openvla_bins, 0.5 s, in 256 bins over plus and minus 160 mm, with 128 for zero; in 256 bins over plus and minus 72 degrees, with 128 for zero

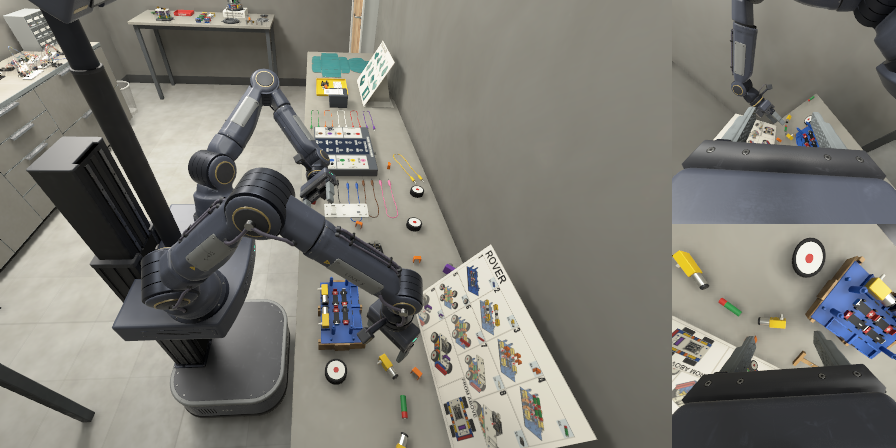R 120 286 746, -4 70 71, -66 -55 50, 84. L -49 -47 870, 6 71 -70, -74 51 45, 80. Base. Camera 853, 4 -70 -71

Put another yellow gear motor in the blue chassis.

140 160 148 128 138 138 195 128 128 128 128 128 128 184 128 128 128
